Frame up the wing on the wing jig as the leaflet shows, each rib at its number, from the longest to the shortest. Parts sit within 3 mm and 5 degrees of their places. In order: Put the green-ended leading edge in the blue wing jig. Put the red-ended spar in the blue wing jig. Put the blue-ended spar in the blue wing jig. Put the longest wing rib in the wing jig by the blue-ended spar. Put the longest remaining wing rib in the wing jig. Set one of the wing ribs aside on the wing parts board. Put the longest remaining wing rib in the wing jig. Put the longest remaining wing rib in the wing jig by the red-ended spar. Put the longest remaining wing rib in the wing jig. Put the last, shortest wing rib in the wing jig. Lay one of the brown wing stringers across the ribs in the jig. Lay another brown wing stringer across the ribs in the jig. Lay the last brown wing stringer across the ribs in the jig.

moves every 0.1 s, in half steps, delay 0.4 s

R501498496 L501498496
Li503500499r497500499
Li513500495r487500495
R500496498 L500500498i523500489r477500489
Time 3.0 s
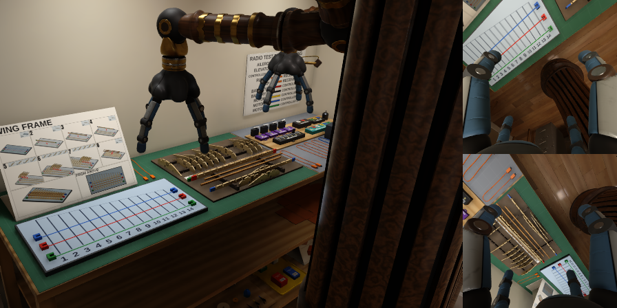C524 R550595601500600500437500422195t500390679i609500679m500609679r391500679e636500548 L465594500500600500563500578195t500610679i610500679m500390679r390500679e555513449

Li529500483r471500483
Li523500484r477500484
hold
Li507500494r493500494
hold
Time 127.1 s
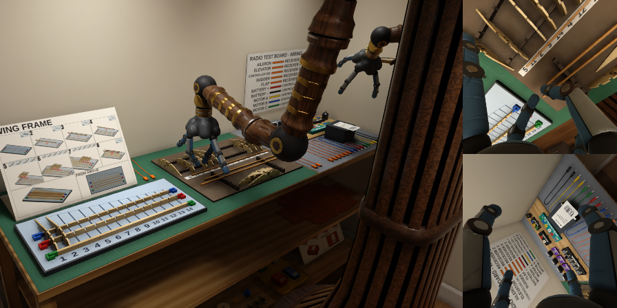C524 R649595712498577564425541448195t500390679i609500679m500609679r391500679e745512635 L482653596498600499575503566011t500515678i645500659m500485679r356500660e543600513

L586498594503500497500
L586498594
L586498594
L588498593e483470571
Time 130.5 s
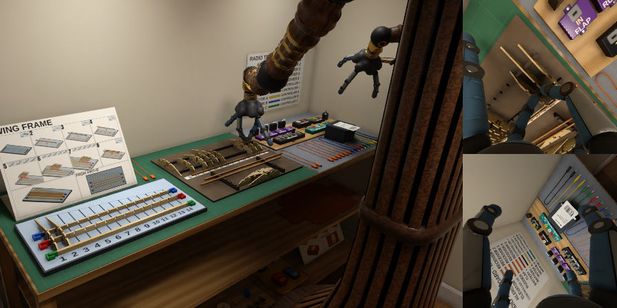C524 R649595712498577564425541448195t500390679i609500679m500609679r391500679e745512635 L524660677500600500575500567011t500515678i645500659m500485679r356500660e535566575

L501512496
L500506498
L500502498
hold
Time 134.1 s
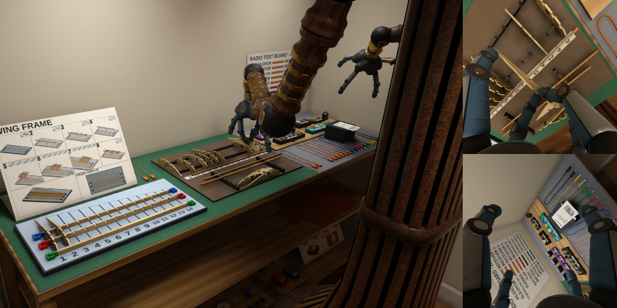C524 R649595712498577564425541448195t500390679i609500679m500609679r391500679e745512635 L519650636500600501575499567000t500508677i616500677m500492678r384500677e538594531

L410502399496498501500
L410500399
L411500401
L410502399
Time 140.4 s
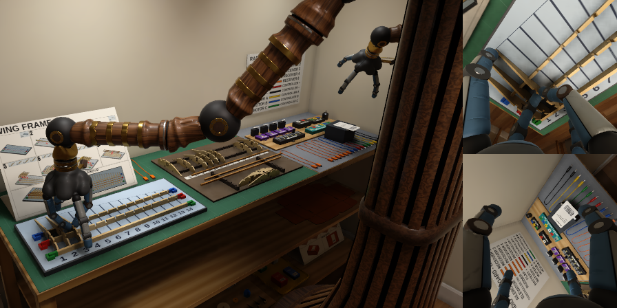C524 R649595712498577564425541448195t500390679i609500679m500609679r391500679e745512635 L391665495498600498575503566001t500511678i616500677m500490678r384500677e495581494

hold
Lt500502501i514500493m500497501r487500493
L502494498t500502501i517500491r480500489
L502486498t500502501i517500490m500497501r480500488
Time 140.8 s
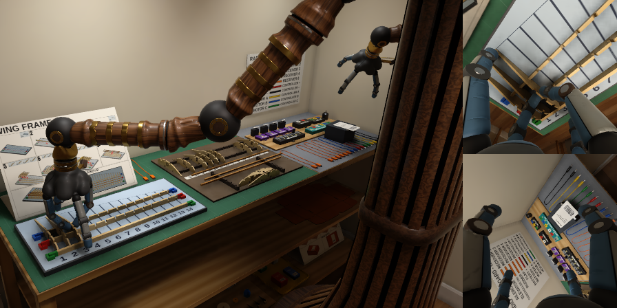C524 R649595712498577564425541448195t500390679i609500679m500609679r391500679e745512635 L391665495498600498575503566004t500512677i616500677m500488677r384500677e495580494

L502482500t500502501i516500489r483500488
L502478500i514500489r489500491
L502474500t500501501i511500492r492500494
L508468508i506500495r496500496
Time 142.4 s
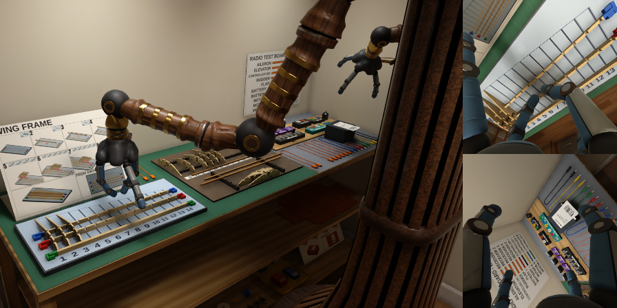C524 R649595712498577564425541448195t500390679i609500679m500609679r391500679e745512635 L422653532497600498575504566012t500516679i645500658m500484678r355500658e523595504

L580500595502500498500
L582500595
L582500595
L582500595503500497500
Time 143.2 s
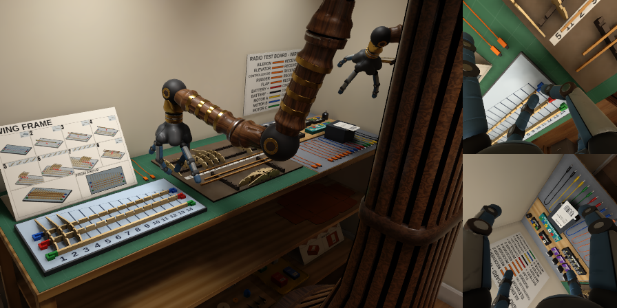C524 R649595712498577564425541448195t500390679i609500679m500609679r391500679e745512635 L459654575499600498574502567012t500516679i645500658m500484678r355500658e538599510

L582498595e488494527
L579500597
L571500599
L548498606
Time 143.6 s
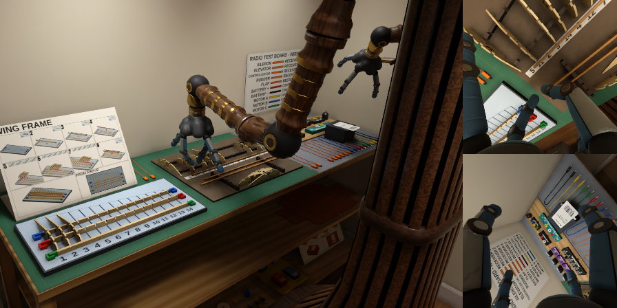C524 R649595712498577564425541448195t500390679i609500679m500609679r391500679e745512635 L477654597499600499574502567012t500516679i645500658m500484678r355500658e540598516

L512498610503500497500
L477500601
L452504580
L450512554
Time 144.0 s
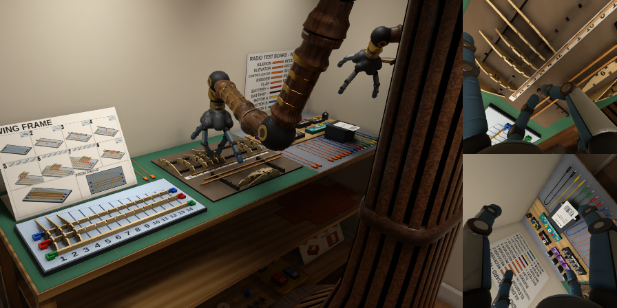C524 R649595712498577564425541448195t500390679i609500679m500609679r391500679e745512635 L492654620499600498574502567012t500516679i645500658m500484678r355500658e534595526

L465522528
L484524510
L494518499
L495508497
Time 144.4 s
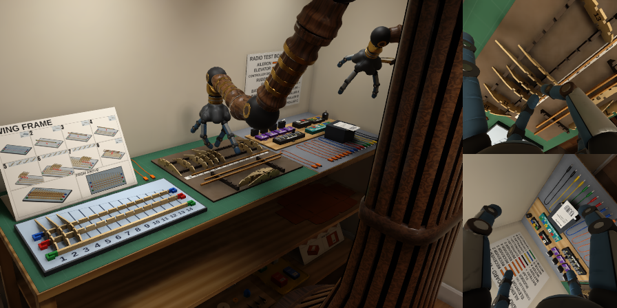C524 R649595712498577564425541448195t500390679i609500679m500609679r391500679e745512635 L485656639500600498574501567012t500516679i646500658m500484678r355500658e523585542

hold
hold
hold
hold
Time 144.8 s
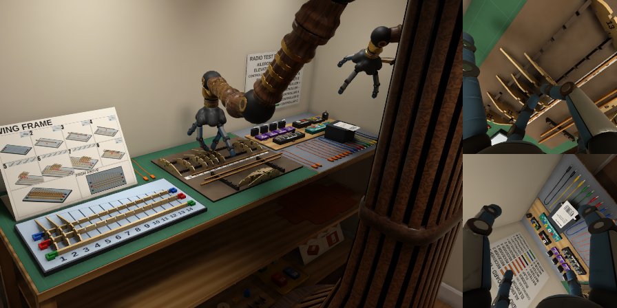C524 R649595712498577564425541448195t500390679i609500679m500609679r391500679e746512635 L483660640500600500574500567012t500516679i646500658m500484678r355500658e522584544

hold
hold
hold
L499498496
hold
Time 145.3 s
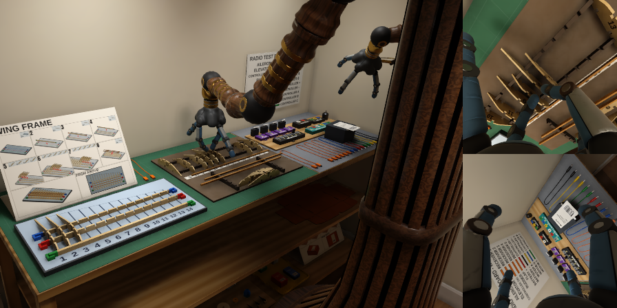C524 R649595712498577564425541448195t500390679i609500679m500609679r391500679e746512635 L482660640500600500574500567012t500516679i646500658m500484678r355500658e522584544

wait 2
L498510498500502500500
L496520499
L498522500
L500518498
L499514496
L499508496
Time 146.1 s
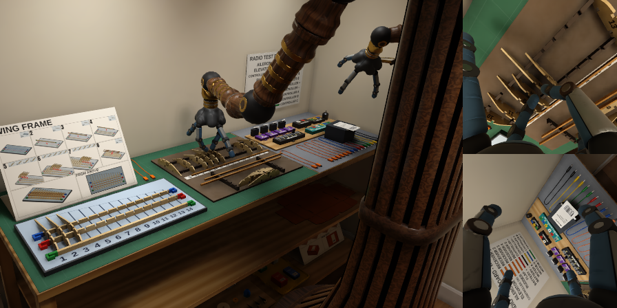C524 R649595712498577564425541448195t500390679i609500679m500609679r391500679e746512635 L482662640500600500575500566012t500516679i646500658m500484678r355500658e522584544

L500502498
hold
hold
hold
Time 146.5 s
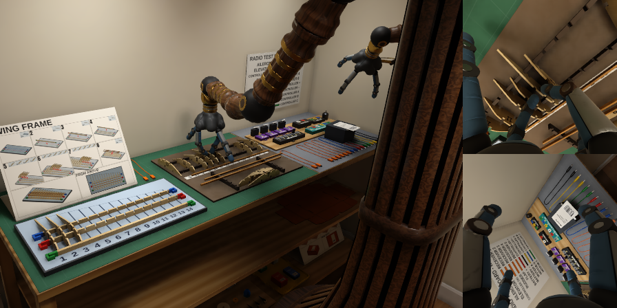C524 R649595712498577564425541448195t500390679i609500679m500609679r391500679e746512635 L482666641500600500575500566012t500516679i646500658m500484678r355500658e522584545

Lt500495500m500504501
hold
Lt500495500m500505500
Lt500495500m500506500
Lt500495500m500506500
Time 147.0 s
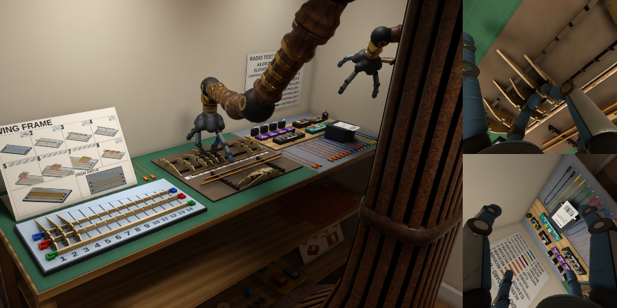C524 R649595712498577564425541448195t500390679i609500679m500609679r391500679e746512635 L482666641500600500575500566012t500516679i646500658m500484678r355500658e522584545

Lt500499499m500502499
Lt500488491i497500503m500519486r503500503
Lt500477482i492500506m500535471r506500505
Lt500470476m500543461r508500506
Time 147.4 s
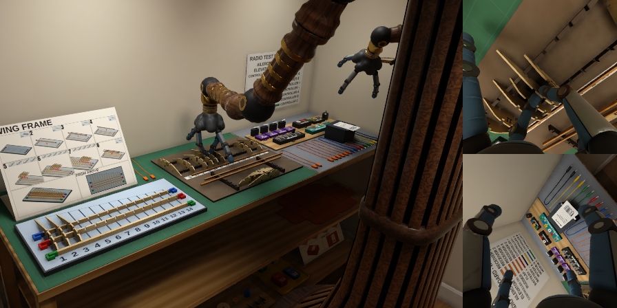C524 R649595712498577564425541448195t500390679i609500679m500609679r391500679e746512635 L482666641500600500575500566001t500510680i646500658m500489680r355500658e522584545

Lt500471478i492500506m500542463r508500506
Li492500506r508500506
Li492500505r508500505
L502492498i492500505r508500505
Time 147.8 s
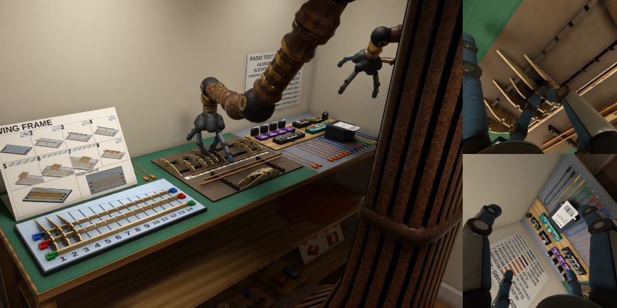C524 R649595712498577564425541448195t500390679i609500679m500609679r391500679e746512635 L482666641500600500575500566000t500508677i641500662m500491678r358500661e522584545

L502480498i492500505r508500505
L501462496i492500505r508500505
L502444491i491500505r508500504
L519438475i492500504r508500504e505514476
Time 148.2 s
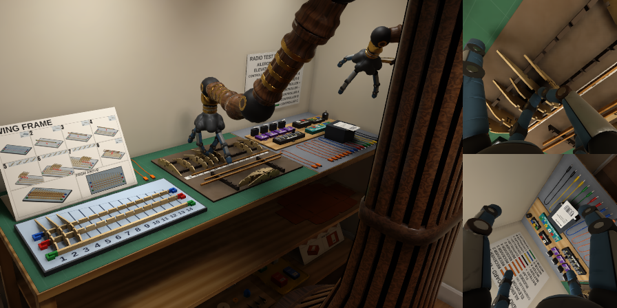C524 R649595712498577564425541448195t500390679i609500679m500609679r391500679e746512635 L482666641500600500575500566000t500507677i631500669m500491678r368500668e522584545

L546448449i493500503r507500504e524530452
L553468417
L538486393
L505498382
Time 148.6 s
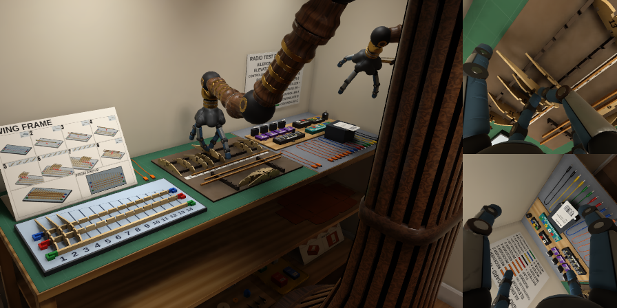C524 R649595712498577564425541448195t500390679i609500679m500609679r391500679e746512635 L482657640500600500575500566000t500507677i621500674m500491678r378500673e523586541

L464502383
L435502389
L422502396
L418502397498498500500
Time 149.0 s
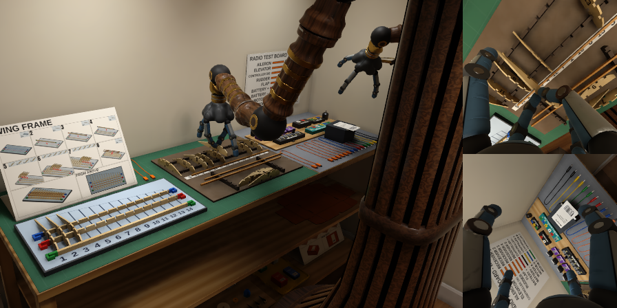C524 R649595712498577564425541448195t500390679i609500679m500609679r391500679e746512635 L491650621499600501575500566000t500507677i616500677m500491678r383500677e535596524

L418502397
L418500397
L418500399
L418500399498498500500
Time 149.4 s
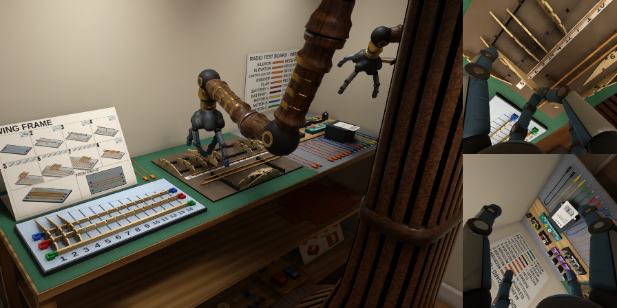C524 R649595712498577564425541448195t500390679i609500679m500609679r391500679e745512635 L477650598500600501575499566000t500507677i616500677m500491678r383500677e539599514

L418500399
L418498399
L418498399
L418500399
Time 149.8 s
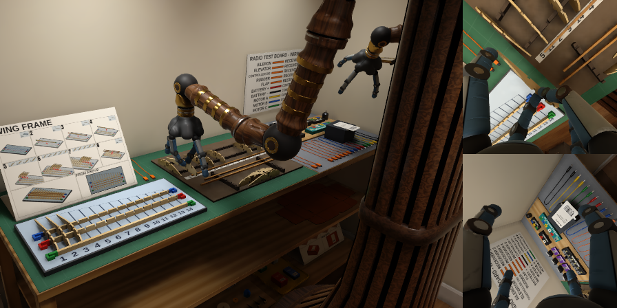C524 R649595712498577564425541448195t500390679i609500679m500609679r391500679e745512635 L459651576500600501574499567000t500507677i616500677m500491678r383500677e538599510

L418500399498498500500e455490483
L420500399e451486480
L418498399
L419498401
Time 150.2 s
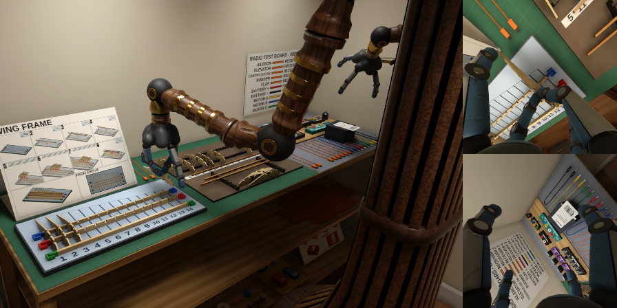C524 R649595712498577564425541448195t500390679i609500679m500609679r391500679e745512635 L441651554500600500574499567000t500507677i616500677m500491678r383500677e532598507

L418498399
L421500401
L421500403
L427504410t500473479m501542462r501500500
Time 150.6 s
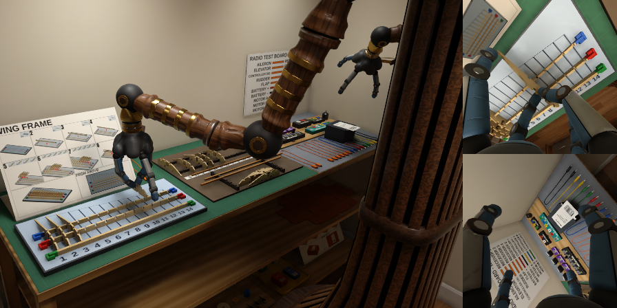C524 R649595712498577564425541448195t500390679i609500679m500609679r391500679e745512635 L423651532501600500573499568000t500507677i616500677m500491678r383500677e520594503

L438512422
L455522444
L475530469
L491528488
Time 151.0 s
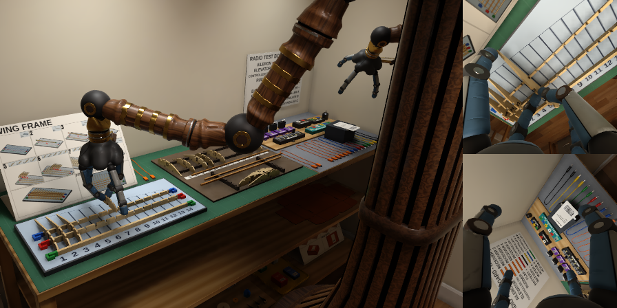C524 R649595712498577564425541448195t500390679i609500679m500609679r391500679e746512635 L406651510501600500573499568000t500507677i616500677m500491678r383500677e506588498

L500520498
L502508500
hold
L502500500
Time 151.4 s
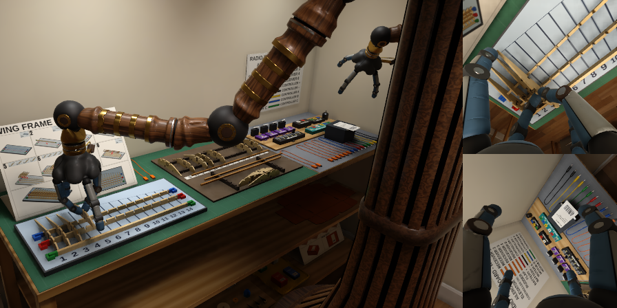C524 R649595712498577564425541448195t500390679i609500679m500609679r391500679e746512635 L397657500501600500573499568000t500508677i616500677m500491678r385500677e500584496

hold
hold
hold
hold
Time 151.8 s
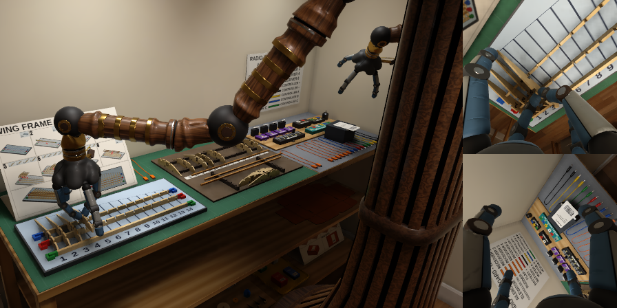C524 R649595712498577564425541448195t500390679i609500679m500609679r391500679e745512635 L397658500500600500573500568000t500508677i616500677m500491678r384500677e501584496

hold
L502500500
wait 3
L500506500497502507500
L500514500494504510500
L502516500495504507500
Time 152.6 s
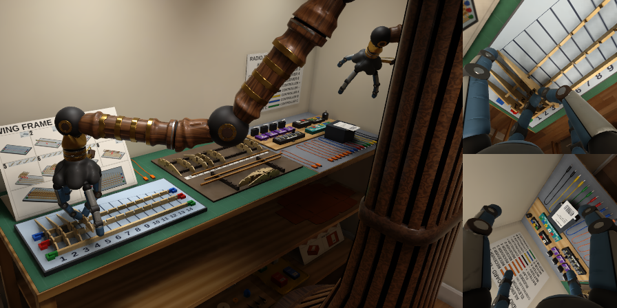C524 R649595712498577564425541448195t500390679i609500679m500609679r391500679e745512635 L397659500500600500573500568000t500508677i616500677m500491678r384500677e501584496

L500514498
L502512498
L502510500
L502506502
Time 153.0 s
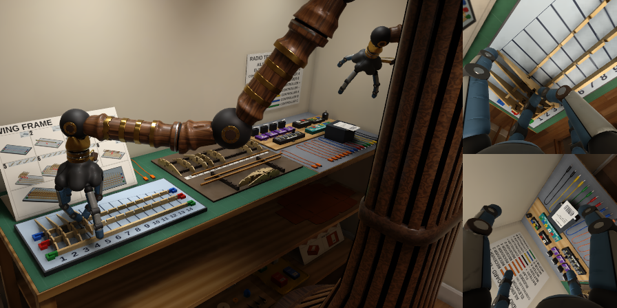C524 R649595712498577564425541448195t500390679i609500679m500609679r391500679e745512635 L397661500495600497575506566000t500508677i616500677m500491678r384500677e504586497

L502504502
L500502498
L499502494
L501504494
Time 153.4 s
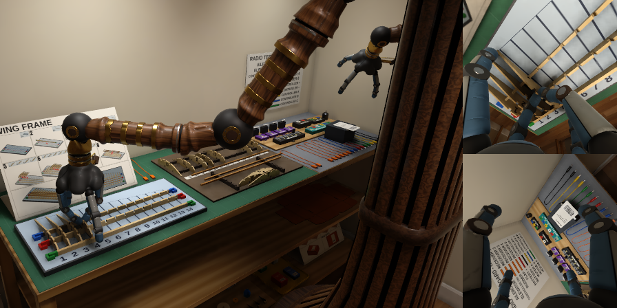C524 R649595712498577564425541448195t500390679i609500679m500609679r391500679e745512635 L397664500495600497575506566000t500508677i616500677m500491678r384500677e504586497

L502506500
L502506500
L500504498t500473480m500543461
L500500498
